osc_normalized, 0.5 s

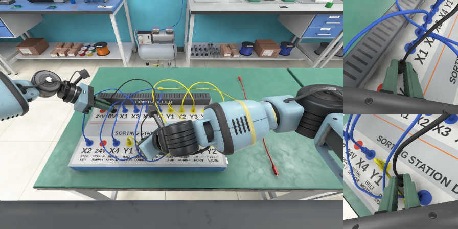R 402 93 917, 36 55 -75, 76 -64 -11, 11. L 559 254 921, 20 -65 -73, -94 -35 5, 11. Base. Head 0 51. Camera 158 -1 1366, 63 0 -78, 0 -100 0

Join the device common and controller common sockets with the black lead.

[0.000, 0.000, 0.000, 0.000, 0.000, 0.000, 0.99, -0.027, 0.002, -0.101, 0.053, -0.030, -0.003, 0.99, 0.000, 0.000, 0.000, 0.000, 0.000]
